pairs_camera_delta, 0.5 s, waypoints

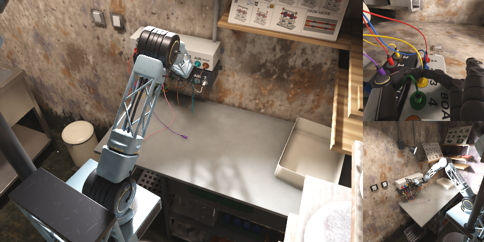R -179 -344 1570, -73 -39 57, -14 -73 -67, 0, tips 0 -16 158, 30 108 170, 0 8 160, -30 108 170. Base. Camera 1239, -2 -70 -72

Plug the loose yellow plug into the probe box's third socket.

position x=+5 y=-3 z=+4 rotation rx=+0.0 ry=+0.1 rz=+0.1 grip=-1 thumb thumb_x=+0 thumb_y=+20 thumb_z=-13 index index_x=+0 index_y=-8 index_z=+4 middle middle_x=+0 middle_y=-29 middle_z=-22 ring ring_x=+0 ring_y=-7 ring_z=+4 | base forward=+0 left=+0 turn_left=+0.0
